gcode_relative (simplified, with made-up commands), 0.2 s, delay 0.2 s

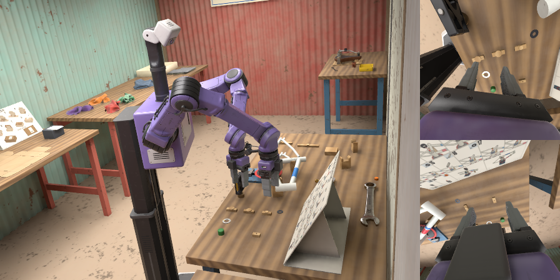R 469 -283 222, 0 0 -100, -39 -92 0, 69. L 339 -70 145, 0 0 -100, 73 -68 0, 51. Base. Camera 465 -1595 933, -14 92 -35, 99 10 -13

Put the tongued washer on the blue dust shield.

T1 G91 G1 X0.5 Y0.6 Z-0.5
M100 (base) -13.2 0.5 -5.1
